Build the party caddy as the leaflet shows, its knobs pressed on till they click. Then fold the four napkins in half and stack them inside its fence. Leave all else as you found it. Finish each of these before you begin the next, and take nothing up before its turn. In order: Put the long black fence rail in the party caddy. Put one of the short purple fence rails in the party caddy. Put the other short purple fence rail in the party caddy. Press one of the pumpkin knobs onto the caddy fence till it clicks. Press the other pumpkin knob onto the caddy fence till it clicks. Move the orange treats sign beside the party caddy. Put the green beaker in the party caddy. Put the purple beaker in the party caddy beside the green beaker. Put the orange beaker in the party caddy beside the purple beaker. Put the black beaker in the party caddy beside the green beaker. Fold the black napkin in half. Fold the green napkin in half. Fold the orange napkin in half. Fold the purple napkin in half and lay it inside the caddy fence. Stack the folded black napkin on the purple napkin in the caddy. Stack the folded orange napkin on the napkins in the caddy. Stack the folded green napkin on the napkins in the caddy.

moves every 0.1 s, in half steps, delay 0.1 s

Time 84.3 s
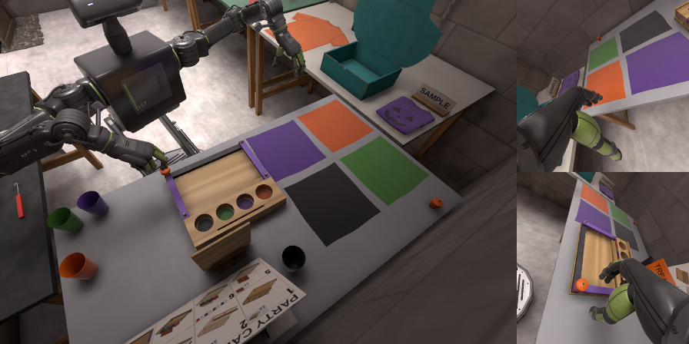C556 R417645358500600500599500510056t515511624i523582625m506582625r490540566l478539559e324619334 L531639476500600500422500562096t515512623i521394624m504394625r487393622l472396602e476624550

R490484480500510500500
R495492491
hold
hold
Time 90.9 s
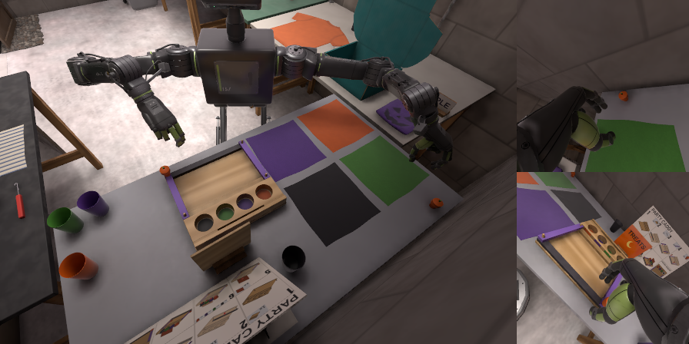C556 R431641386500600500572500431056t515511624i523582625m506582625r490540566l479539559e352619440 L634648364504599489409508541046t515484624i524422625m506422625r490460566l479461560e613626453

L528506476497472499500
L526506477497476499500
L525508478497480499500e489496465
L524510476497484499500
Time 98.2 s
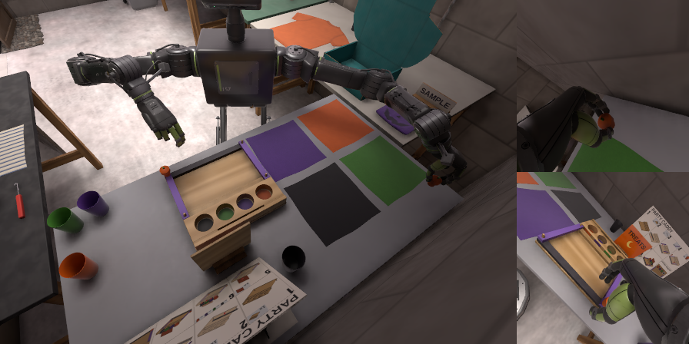C556 R431641386500600500572500431056t515511624i523582625m506582625r490540566l479539559e353619440 L643654354507599487402509516025t515475624i524435626m507433625r490457556l478458551e608628437

L455476535500520500500
L451484528501526502500
L451492523503530501500
L452494520502532499500
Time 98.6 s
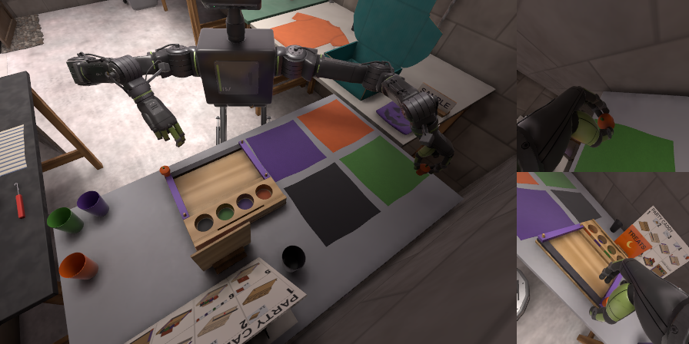C556 R431641386500600500572500431056t515511624i523582625m506582625r490540566l479539559e353619440 L633650361505599487406509532025t515475624i523435626m506433625r490457556l478459551e612627448

L450494517500534500500
L450496517500534500500
L452496516501534502500
L452496516501534502500
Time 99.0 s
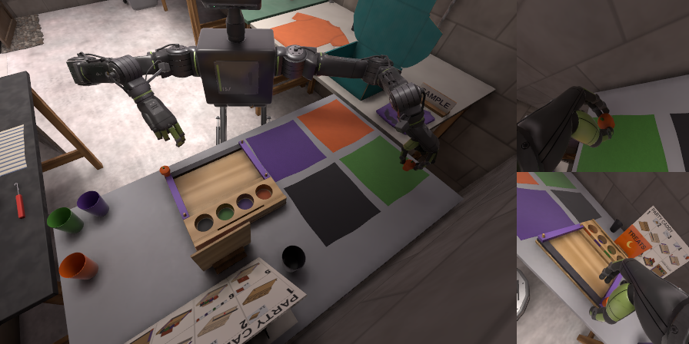C556 R431641386500600500572500431056t515511624i523582625m506582625r490540566l479539559e353619440 L623649364502599486417509555025t515475624i523435626m506433625r490457556l478459551e614626457

L450496517498534501500
L450496517498534501500
L452496516500534500500
L452496516500534500500
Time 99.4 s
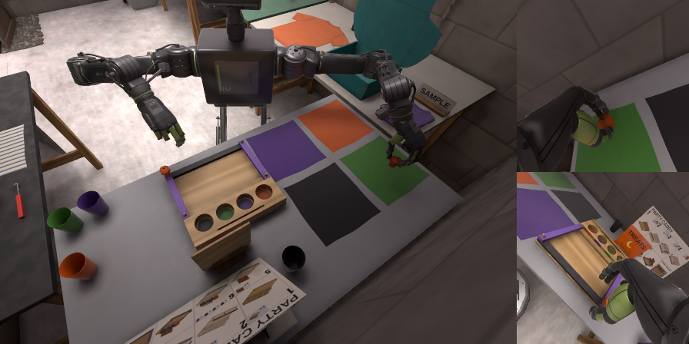C556 R431641386500600500572500431056t515511624i523582625m506582625r490540566l479539559e353619440 L612649368498599486433509574025t515475624i523435626m506433625r490457556l478459551e615625464

L450496517501534502500
L450496517501534502500
L452496516500532500500
L452496516500534500500
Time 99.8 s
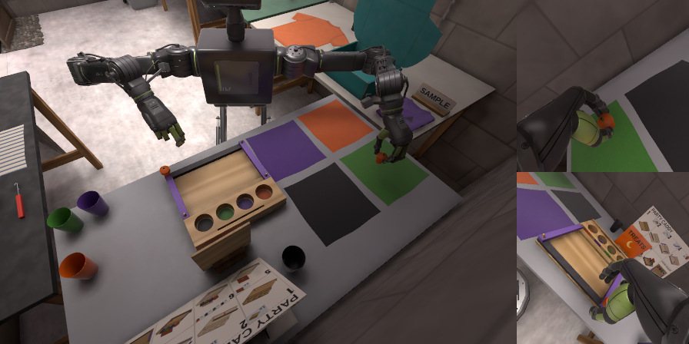C556 R431641386500600500572500431056t515511624i523582625m506582625r490540566l479539559e353619440 L602648371494599487454509588025t515475624i523435626m506433625r490457556l478459551e615624469

L450496517500534500500
L449496515500534500500
L451496514500532500500
L454496515501532502500t501480494
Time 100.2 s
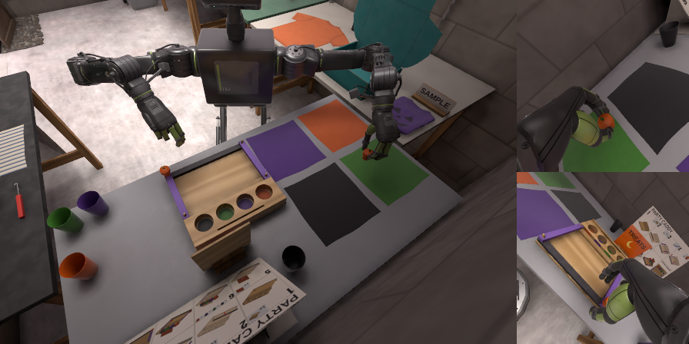C556 R431641386500600500572500431056t515511624i523582625m506582625r490540566l479539559e353619440 L591648375492599489477509597025t515475624i523435626m506433625r490457556l478459551e615624473

L452498516501534502500
L449498515500534500500
L449496515500534500500
L451496514500534500500
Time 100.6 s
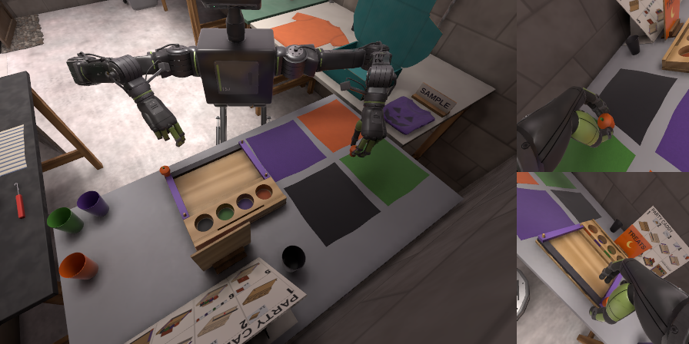C556 R431641386500600500572500431056t515511624i523582625m506582625r490540566l479539559e353619440 L580648378489599492502509600025t515474624i523435626m506433625r490457556l478459551e615623474

L452496516500534500500
L450496517501534502500
L449496515501534502500
L451498514500534500500
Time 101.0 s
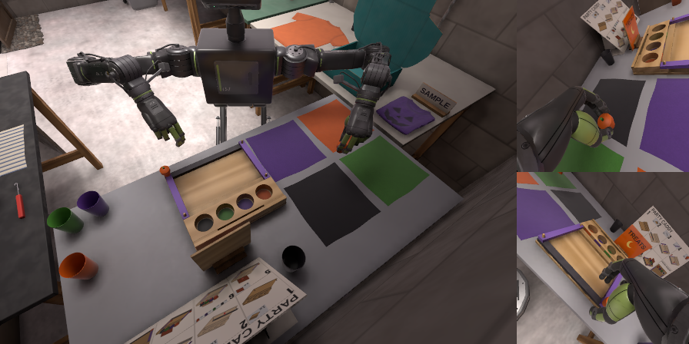C556 R431641386500600500572500431056t515511624i523582625m506582625r490540566l479539559e353619440 L570647382487599495527509596025t515474624i523435626m506433625r490457556l478459551e615623473

L451498514500534500500
L450498517501534502500
L450496517501532502500
L452496516500532500500
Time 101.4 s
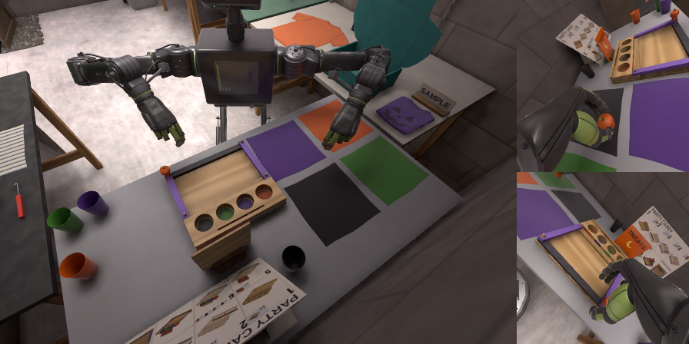C556 R431641386500600500572500431056t515511624i523582625m506582625r490540566l479539559e353619440 L559647386486599498550509586025t515474624i523435626m506433625r490457556l478459551e615624469

L451498514500534500500
L451498514500534500500
L451496514500532500500
L452496516500532500500e494500463
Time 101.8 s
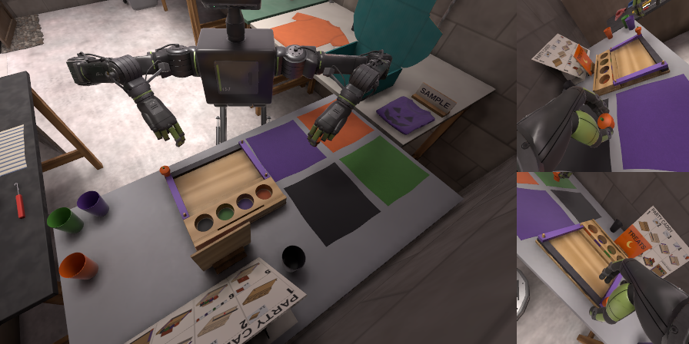C556 R431641386500600500572500431056t515511624i523582625m506582625r490540566l479539559e353619440 L549646389486599501570509571025t515474624i523435626m506433625r490457556l478459551e615625463

Re501496502 L452496516501532502500e494496463
L454498515501532502500
L461498511500526500500
L469498509500522500500
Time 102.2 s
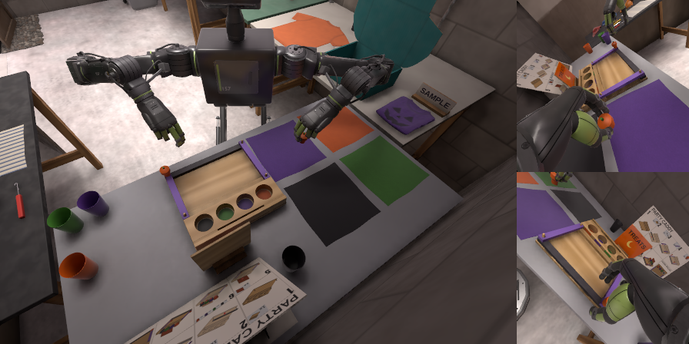C556 R431641386500600500572500431056t515511624i523582625m506582625r490540566l479539559e352618440 L539646392487599505585509553025t515474624i523435626m506433625r490457556l478459551e614625455

L479498507500516500500
L487498505500508500500
hold
hold
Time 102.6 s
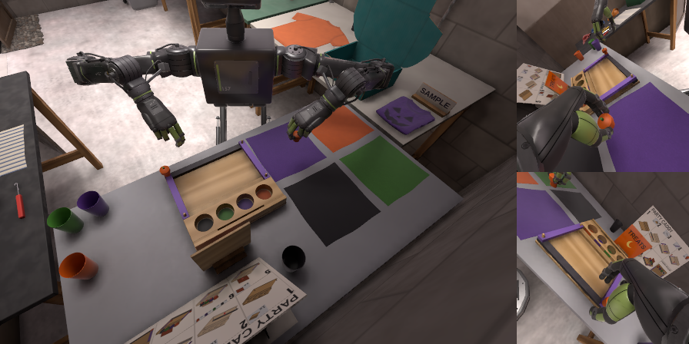C556 R431641386500600500572500431056t515511624i523582625m506582625r490540566l479539559e352618440 L534646393488599506589509544025t515474624i523435626m506433625r490457556l478459551e612626449

hold
hold
L500498500500502500500
L500500500
hold
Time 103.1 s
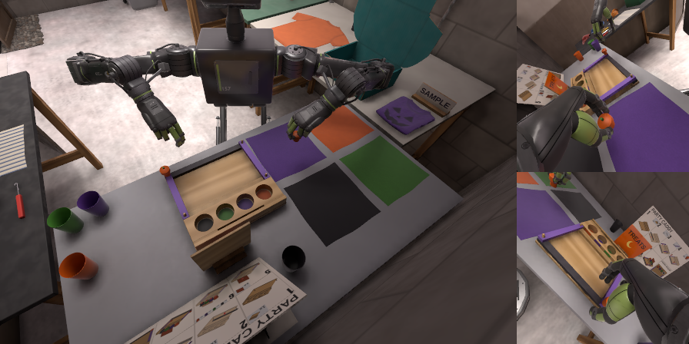C556 R431641386500600500572500431056t515511624i523582625m506582625r490540566l479539559e352618440 L534646393488599506590509543025t515474624i523435626m506433625r490457556l478459551e612626449

L500500500
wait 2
B500497502
B500490508
B501480518
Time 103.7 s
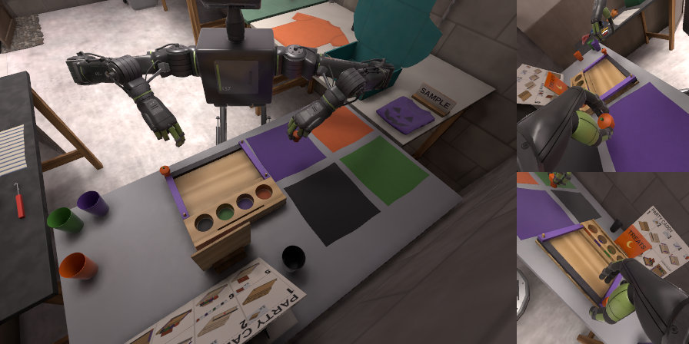C556 R431641386500600500572500431056t515511624i523582625m506582625r490540566l479539559e352618440 L534646393487599506590509544025t515474624i523435626m506433625r490457556l478459551e612626449

B502470527
B503460535
L495498498 B503452542
B504445549
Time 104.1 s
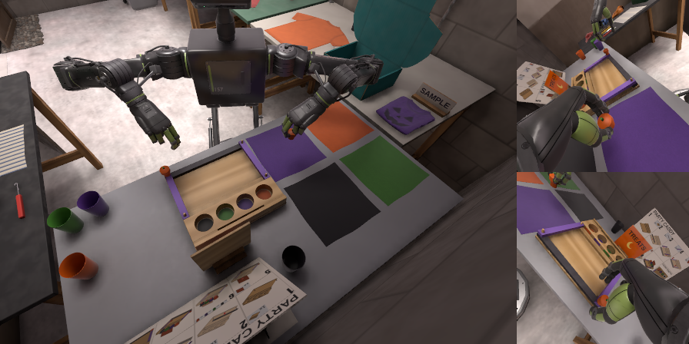C556 R426641382500600500577500436056t515511624i523582625m506582625r490540566l479539559e343619430 L529646397487599505586509550025t515474624i523435626m506433625r490457556l478459551e602626458

B505440553
B505436557
B505434559
B506433560
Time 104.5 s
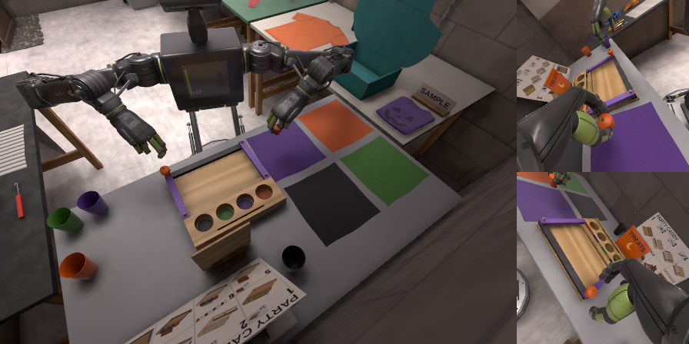C556 R417641371500600500586500449056t515511624i523582625m506582625r490540566l479539559e328618405 L516646402486599503577509563025t515474624i523435626m506433625r490457556l478459551e578626474

B506434558
B505437555
B504442551
B504448546
